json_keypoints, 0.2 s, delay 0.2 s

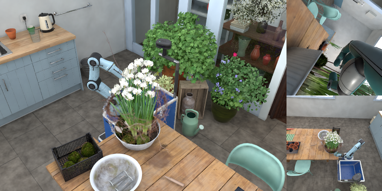R 232 403 953, 79 60 -10, -60 80 -2, 9, tips 20 37 128, 21 75 129, 8 52 88, -12 48 78, -25 46 71. Camera 1387 1599 2360, -54 -58 -61, -73 69 0
{"arm": {"points": [136.5, 330.7, 965.1, 240.4, 391.3, 953.4, 223.0, 414.3, 952.9], "thumb": [20.4, 36.9, 128.3], "index": [20.9, 75.2, 129.5], "middle": [7.8, 51.8, 87.9], "ring": [-11.7, 47.7, 78.1], "little": [-25.4, 46.4, 70.6]}}

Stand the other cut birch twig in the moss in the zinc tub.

{"arm": {"points": [168.9, 385.1, 956.4, 281.1, 430.1, 955.5, 267.0, 455.6, 955.3], "thumb": [20.2, 37.0, 128.3], "index": [20.9, 74.9, 129.3], "middle": [7.4, 52.3, 87.2], "ring": [-11.7, 47.5, 77.5], "little": [-25.2, 46.5, 70.6]}}
